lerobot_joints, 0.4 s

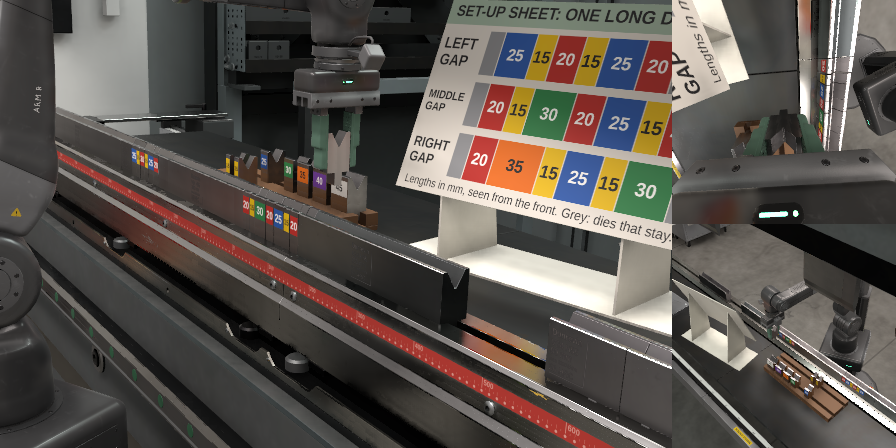R joints 32 19 75 0 86 84, 405 -294 129, 0 0 -100, -90 44 0, 36. Torso joints 349. Base. Camera -598 -863 339, 84 47 -25, 50 -87 3
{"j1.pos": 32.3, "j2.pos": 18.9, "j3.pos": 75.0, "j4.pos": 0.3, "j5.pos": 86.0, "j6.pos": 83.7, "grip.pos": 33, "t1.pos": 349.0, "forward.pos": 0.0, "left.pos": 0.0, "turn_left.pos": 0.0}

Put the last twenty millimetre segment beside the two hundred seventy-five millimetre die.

{"j1.pos": 44.7, "j2.pos": 20.8, "j3.pos": 72.5, "j4.pos": 0.0, "j5.pos": 86.6, "j6.pos": 71.3, "grip.pos": 0, "t1.pos": 349.1, "forward.pos": 0.0, "left.pos": 0.0, "turn_left.pos": 0.0}
